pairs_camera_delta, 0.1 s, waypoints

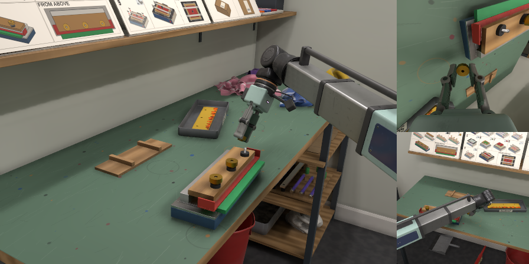R 122 7 1086, -43 90 -5, -47 -27 -84, 27. Base. Camera 469, 3 -93 -36

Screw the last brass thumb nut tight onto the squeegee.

position x=+0 y=-23 z=-21 rotation rx=+13.2 ry=-27.8 rz=+0.8 grip=-7 | base forward=+0 left=+0 turn_left=+0.0
